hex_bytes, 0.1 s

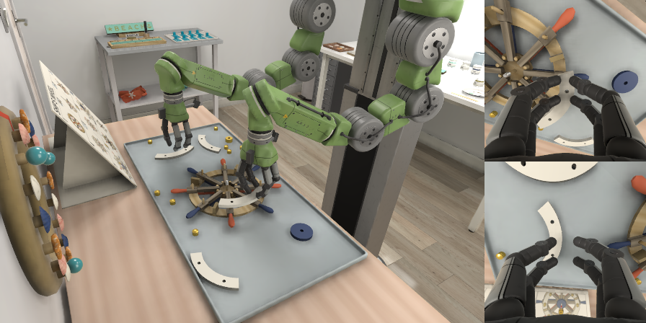R -201 564 993, 0 100 -1, 62 -1 -79, 25, tips 18 -20 147, 18 20 147, -18 20 146, -18 -21 146. L 54 551 736, 1 100 0, 83 -1 -56, 11, tips 19 13 145, 18 -14 146, -18 -15 146, -18 16 146. Base. Camera 630, 1 54 84, 100 -3 0

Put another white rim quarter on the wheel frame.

8007C78297FF80483ACCF8008008008008008008008008008008008008237D87FB8047F5807FFF800800800800800800800800800800800800800800800
